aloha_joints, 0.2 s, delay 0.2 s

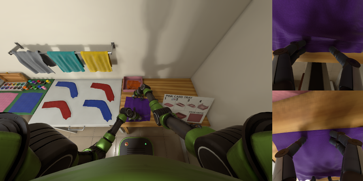R joints -15 26 47 42 -63 95, 584 -18 17, 0 0 -100, -11 -99 0, 63, tips 0 -40 146, 12 40 146, -12 39 146. L joints -27 -11 93 39 -68 104, 348 12 17, 1 0 -100, -4 -100 0, 63, tips 0 40 145, 12 -40 146, -12 -40 146. Torso joints 738. Base. Head 0 57. Camera 101 0 950, 54 0 -84, 0 -100 0
[-0.479, -0.186, 1.619, 0.675, -1.179, 1.822, 0.50, 0.000, 0.040, 0.145, 0.012, -0.040, 0.146, -0.012, -0.040, 0.146, -0.262, 0.453, 0.812, 0.737, -1.099, 1.656, 0.50, 0.000, -0.040, 0.146, 0.012, 0.040, 0.146, -0.012, 0.039, 0.146, 0.738, 0.000, 0.000, 0.000, -0.001, 1.002]

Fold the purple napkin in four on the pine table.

[-0.487, -0.205, 1.630, 0.677, -1.169, 1.824, 0.13, 0.000, 0.015, 0.141, 0.012, -0.019, 0.144, -0.012, -0.019, 0.144, -0.260, 0.453, 0.805, 0.743, -1.095, 1.648, 0.13, 0.000, -0.015, 0.140, 0.012, 0.019, 0.143, -0.012, 0.019, 0.143, 0.738, 0.000, 0.000, 0.000, 0.000, 1.002]
